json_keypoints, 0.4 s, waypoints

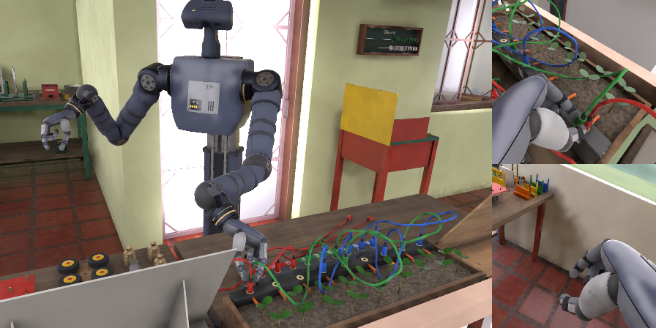R 419 -414 214, 36 16 -92, 74 -65 17, 15, tips 15 25 124, 15 68 126, 6 43 74, -10 40 66, -21 39 59. L 729 373 96, 67 22 -71, 31 -95 0, 3, tips 15 -34 124, 16 -58 125, 7 -45 63, -10 -43 56, -22 -42 51. Base. Camera 1451 557 611, -91 -26 -32, -29 96 4
{"right": {"points": [375.9, -433.1, 324.5, 405.8, -402.1, 211.1, 432.0, -425.1, 217.3], "thumb": [15.3, 25.4, 124.3], "index": [15.4, 68.3, 125.7], "middle": [6.4, 43.3, 74.0], "ring": [-10.1, 40.5, 65.7], "little": [-21.1, 39.4, 59.1]}, "left": {"points": [648.6, 346.4, 181.1, 732.5, 362.6, 96.1, 725.4, 384.2, 96.2], "thumb": [15.2, -33.8, 124.2], "index": [15.8, -57.7, 125.3], "middle": [6.8, -45.3, 62.7], "ring": [-9.8, -42.8, 55.8], "little": [-22.2, -42.3, 51.4]}, "base": [0.0, 0.0, 0.000]}

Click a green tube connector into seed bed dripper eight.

{"right": {"points": [376.4, -432.9, 324.4, 406.4, -402.1, 211.0, 432.3, -424.8, 217.1], "thumb": [14.9, 25.4, 124.0], "index": [15.3, 68.0, 125.6], "middle": [6.4, 43.4, 74.1], "ring": [-9.8, 40.8, 65.0], "little": [-20.7, 39.5, 59.2]}, "left": {"points": [650.7, 346.9, 180.9, 734.2, 364.3, 95.9, 728.0, 383.3, 96.0], "thumb": [16.3, -39.2, 123.2], "index": [16.2, -51.8, 123.6], "middle": [6.8, -44.3, 64.7], "ring": [-9.8, -42.8, 57.8], "little": [-21.2, -41.3, 52.4]}, "base": [0.0, 0.1, 0.000]}
